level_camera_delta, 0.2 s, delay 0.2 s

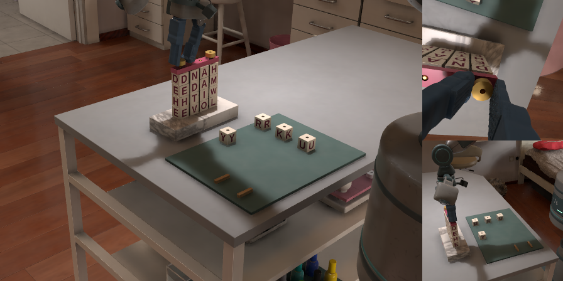R -71 492 1324, -14 98 -13, -75 -19 -63, 24. Base. Camera 679, 1 47 88, 100 -2 0

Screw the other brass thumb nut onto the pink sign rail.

R497501512501604501490 B500500500
